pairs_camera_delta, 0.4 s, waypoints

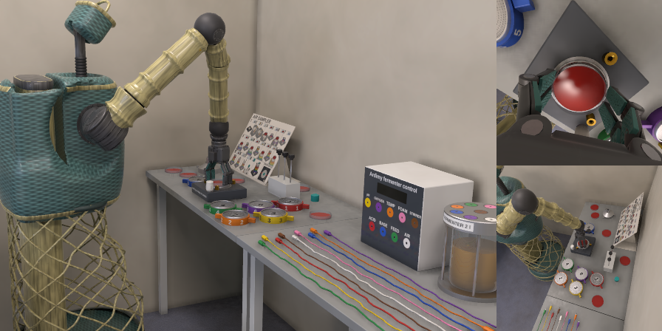R -126 62 2802, -2 97 24, 77 16 -62, 86. Base. Camera 780, 2 -97 -23

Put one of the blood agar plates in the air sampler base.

position x=+0 y=+6 z=+1 grip=-2 | base forward=+0 left=+0 turn_left=-0.1
